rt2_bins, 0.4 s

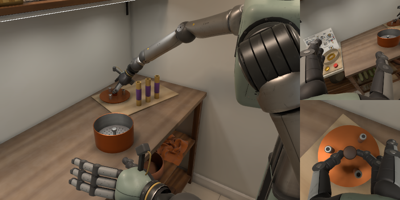R 788 -441 61, 62 5 -78, 20 -98 9, 26, tips 0 -23 144, 23 89 140, 0 21 146, -23 77 145. L 390 379 307, 91 -38 -16, -41 -82 -39, 126, tips 0 76 145, 23 -74 147, 0 -74 147, -23 -74 147. Base. Camera 151 740 722, 29 -83 -48, -94 -33 1

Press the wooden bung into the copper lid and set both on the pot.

0 128 128 119 128 128 128 233 128 128 128 128 128 128 128 128 128 128 128 128 128 128 128 128 128 128 0 128 128 128 128 128 128 128 128 128 128 128 128 128 128 128
